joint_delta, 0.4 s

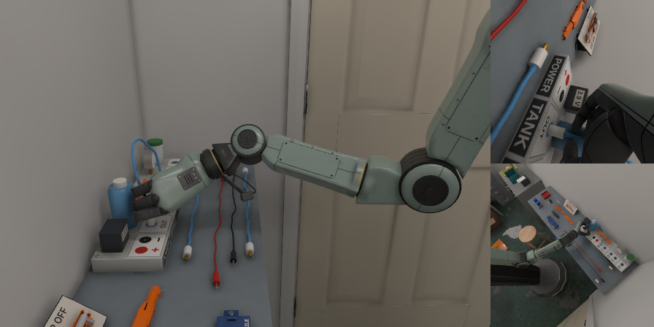R joints -16 11 91 38 -47 -112, 695 263 68, 86 7 -51, -8 100 0, 9, tips 22 36 129, 23 77 130, 8 52 89, -13 48 80. Torso joints 695. Base. Camera 106 768 467, 51 -77 -37, -84 -55 0

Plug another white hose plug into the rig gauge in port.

R494436615465464549502t500499500i500501500m500500500r500500500 B500500500
